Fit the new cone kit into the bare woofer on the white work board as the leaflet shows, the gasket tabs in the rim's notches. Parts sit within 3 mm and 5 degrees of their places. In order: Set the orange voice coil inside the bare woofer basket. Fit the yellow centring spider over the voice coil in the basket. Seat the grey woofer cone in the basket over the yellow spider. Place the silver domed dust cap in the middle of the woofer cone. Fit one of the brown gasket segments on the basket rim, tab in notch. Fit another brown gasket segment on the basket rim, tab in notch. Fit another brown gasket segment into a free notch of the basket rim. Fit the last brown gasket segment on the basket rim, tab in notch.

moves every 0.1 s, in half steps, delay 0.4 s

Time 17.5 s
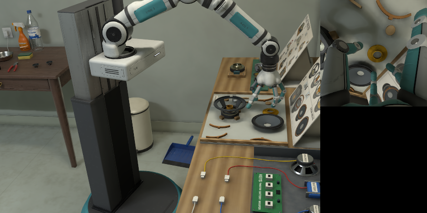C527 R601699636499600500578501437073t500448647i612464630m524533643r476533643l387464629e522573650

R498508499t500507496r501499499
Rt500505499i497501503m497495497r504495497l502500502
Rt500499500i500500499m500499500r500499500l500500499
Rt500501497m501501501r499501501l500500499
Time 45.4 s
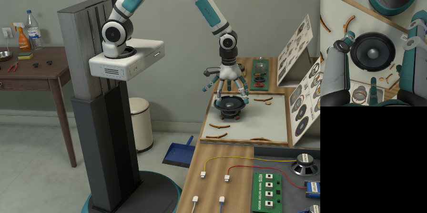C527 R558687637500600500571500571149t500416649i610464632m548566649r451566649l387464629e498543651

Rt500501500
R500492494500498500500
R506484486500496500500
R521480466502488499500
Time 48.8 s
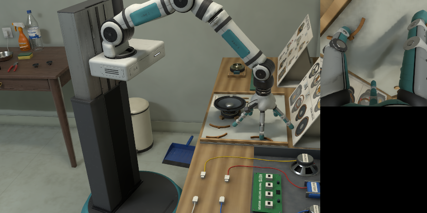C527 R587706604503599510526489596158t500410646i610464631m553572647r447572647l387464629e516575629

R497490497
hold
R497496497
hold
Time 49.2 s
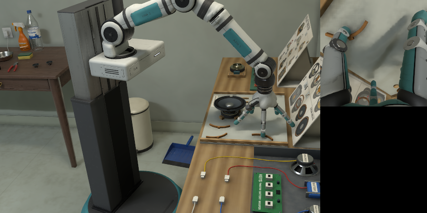C527 R589706607503599510526489596158t500410646i610464631m553572647r447572647l387464629e517576631

hold
hold
R496490499t500504500i502499498m498497500r502498500
R496482501t500508500m496494500r504495500
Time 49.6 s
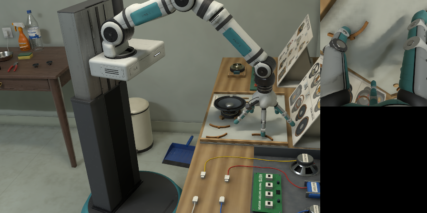C527 R589705607503599510526489596158t500410646i610464631m553572647r447572647l387464629e517575631

R499468504t500510500m494492500r506493500
R499458511500502500500t500510500m494492500r506492500
R500452529498504501500t500508500m494492500r506492500
R504452549496504501500t500507500m494492500r506491500
R507462565496504501500t500505500m493491500r506491500
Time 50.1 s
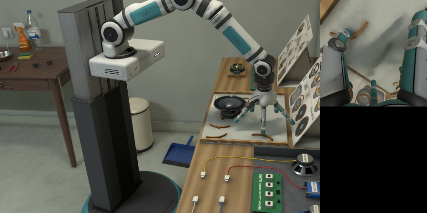C527 R589703607503599510526489596152t500416647i611464631m549567647r450568647l387464629e516574631

R507472571498504501500t500506500m493491500r506491500
R507482573499504502500t500506500m493491500r506492500
R508488575497506503500t500507500m494491500r507491500
R507494577496506501500t500508500m493491500r507491500
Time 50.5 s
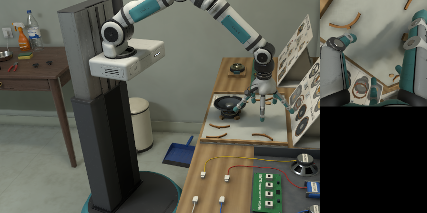C527 R590693615503600508528491596127t500427647i611464631m542557647r458558647l387464629e514566636

R507498577496506501500t500508500m493491500r507491500
R506504575496506501500t500508500m493491500r507491500
R508508575498506501500t500508500m493490495r507491497
R508514575498506501500t500509500m493490491r507491493
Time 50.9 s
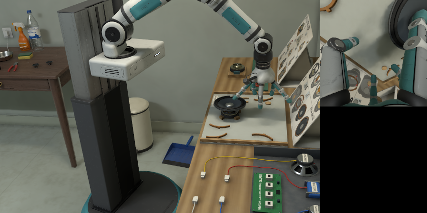C527 R592690631501600506532494594104t500435647i611464631m534546647r466547647l387464629e514562645

R507522573498504501500t500510500m494491489r506491490
R506530567498504501500t500511498m494492491r506491489
R505534559498504501500t500511493m494492494r506492492
R504536547498504499500t500511490m494492497r506492496
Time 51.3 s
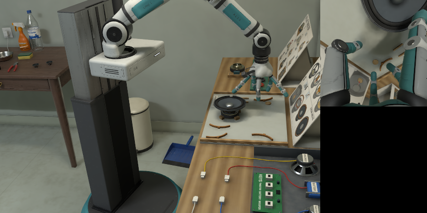C527 R594691648501600503537497593078t500446647i611464631m524534644r474536645l387464629e516562654

R501538531t500510489m495492499r506492499
R499532517500502500500t500510493m497495500
R498526509t500509496m497496500r503495500
R497520505t500508499m497497500r503496500
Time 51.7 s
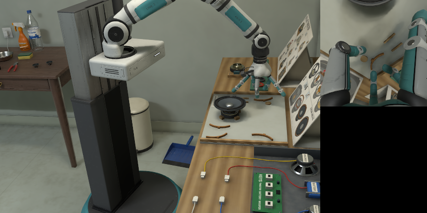C527 R596699662500600501540499592050t500460642i611464631m517523633r482525633l387464629e520567662

R499514502t500506500
R498510501t500505500
R498506499
Rt500503498m499498498r502498498l501500501
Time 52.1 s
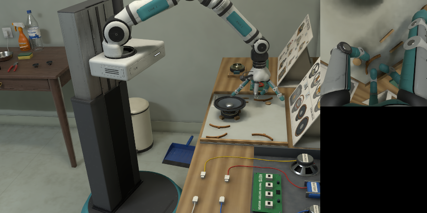C527 R597706666500600500541500591030t500473633i611464631m512517633r487517633l387464629e522572665

Rt500501500m500500499r500500499l500499500
Rt500501500m500499500r500499500l500499500
Rt500502499i501500499m499498499r501498499l502501502
Rt500505497i497501502m497496498r503496498l506502505
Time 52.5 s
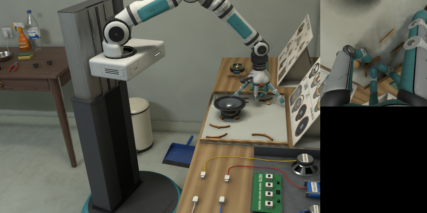C527 R597708666500600500541500591023t500479633i611464631m511515633r489515633l387464629e523574665

Rt500501501i503499497m501501501r499501501l499500500
Ri504499496
hold
R498500499t500501500m499499500r501499500
R498510499t500505500m497496500r503496500
R496518499t500505500
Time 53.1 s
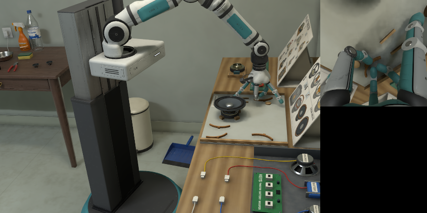C527 R597708666500600500541500591016t500483631i607465634m509512631r491512631l391464632e523574665

R496518501t500505500m497496500r503496500
R498514501t500505500m497496500r503496500
Rt500505500m497496500r503496500
Rt500505500m497496500r503496500
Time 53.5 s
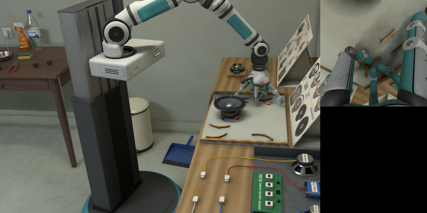C527 R597709666500600500541500591017t500483633i609464632m510513633r490513633l387463629e524575665

Rt500501499i503499497m499499499r501499499
Rt500501498i502499498r501499498l503501503
Ri501500499m499499498l504502504
R496500499l505502504
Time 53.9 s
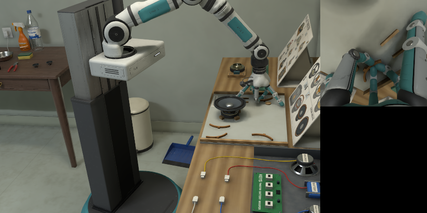C527 R597712666500600500541500591006t500490633i609464632m507509633r493509633l387463629e525577665

R496488499i500500499l504502504
R495472497
R493444492500494500500
R487426485500486500500l499499499
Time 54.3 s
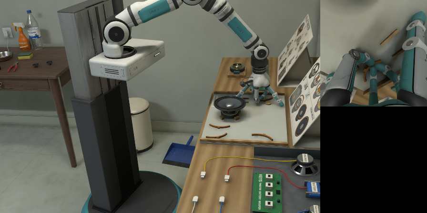C527 R597712666500600500541500591006t500490633i609465633m507508633r493509633l389464631e525577665

R479422471499472498500
R471430459500460500500
R466444450500452500500
R462460444498446501500
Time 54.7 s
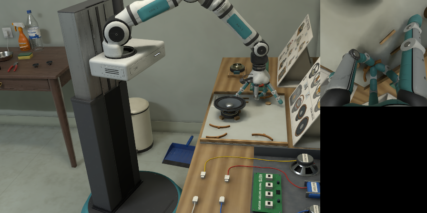C527 R596706666500600500539500592006t500490633i605466636m507508633r493509633l393466634e522573664

R459472441498444501500
R459482441501444502500
R459490441501444502500
R459494441500442500500
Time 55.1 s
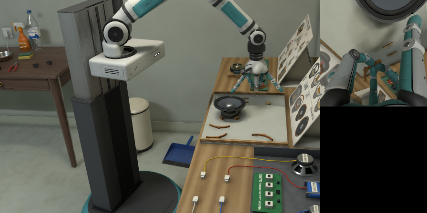C527 R591692658501600500512500599006t500490633i605466636m507508633r493509633l392465633e515560660

R459500439500442500500
R459504441498444501500
R463510446498450501500
R468514455500456500500
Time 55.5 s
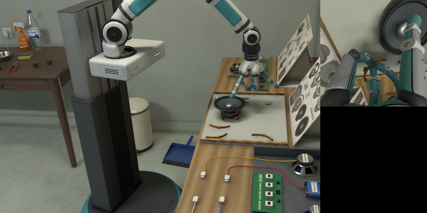C527 R582688645500600500470500595006t500490633i605466636m507508633r493509633l391464633e510554654

R476516468500468500500
R485516479500480500500
R492514488500490500500i504499497
R494512495
